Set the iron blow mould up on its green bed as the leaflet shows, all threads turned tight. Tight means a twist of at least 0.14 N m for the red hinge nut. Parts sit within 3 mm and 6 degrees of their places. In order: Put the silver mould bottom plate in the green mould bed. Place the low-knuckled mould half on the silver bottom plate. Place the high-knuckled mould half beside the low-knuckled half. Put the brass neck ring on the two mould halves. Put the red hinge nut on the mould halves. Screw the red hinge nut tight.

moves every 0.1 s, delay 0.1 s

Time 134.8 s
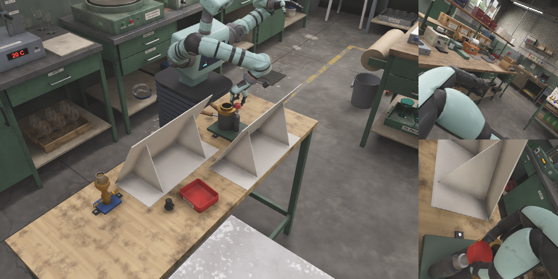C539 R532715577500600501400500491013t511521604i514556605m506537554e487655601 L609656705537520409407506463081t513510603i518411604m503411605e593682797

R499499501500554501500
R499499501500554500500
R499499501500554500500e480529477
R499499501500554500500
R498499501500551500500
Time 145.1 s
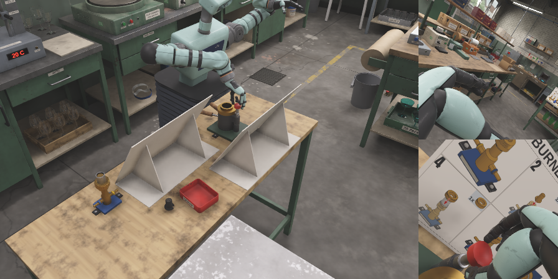C539 R532715577500600499571499430024t513514604i512565606m506536562e441662595 L609656705537520409407506463081t513510603i518411604m503411605e593682798

hold
hold
R498499500500501500500t500502500i500495499
Rt500505500i500493499
R499499501500501500500
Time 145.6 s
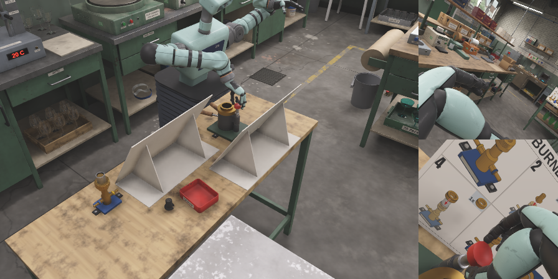C539 R532715577501600500571499430023t513514604i512562605m506536562e440662595 L609656705537520409407506463081t513510603i518411604m503411605e593682797

Rt500504500i500495500
R500498501500501500500t500503500i500496500
Rt500503500i500501500
R499498500500501500500t500505499i501494499
R499498500500505500500t502517496i503483495m500500498
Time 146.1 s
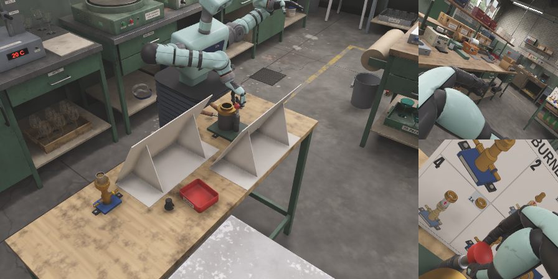C539 R532715577501600500570499428017t513518604i512559605m506536562e441662595 L609656705537520409407506463081t513510603i518411604m503411605e593682797

R499499501500523500500t503527491i505473490m500500497
R499499501500542500500t503529489i505472488
R499499500500551500500t503530489i506471488m500500497e544478505
R499499500500555501500
R499498500499556501500m500500497
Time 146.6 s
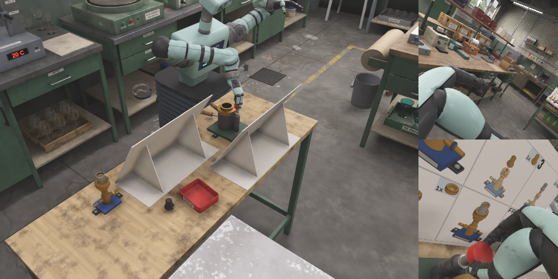C539 R532715577501600500512500401014t512520604i512556605m506537558e452656595 L609656705537520409407506463081t513510603i518411604m503411605e593682797

R499499500499555501500t504530488
R498499500500555501500
R498499501500556501500m500500498
R498499501499555501500
R498499500499555501500
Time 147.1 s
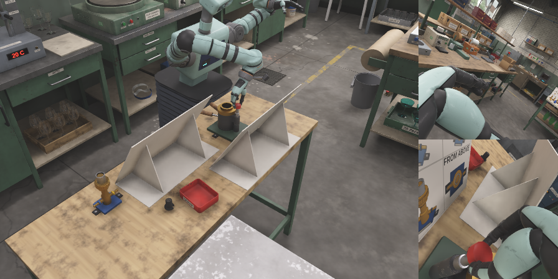C539 R532715577500600500419500441013t512520604i512556605m506537555e478651600 L609656705537520409407506463081t513510603i518411604m503411605e593682797

R498499501500555500500m500501498
R498499501500555500500
R498499501500555500500
R499499501500554500500
R499499501500554500500
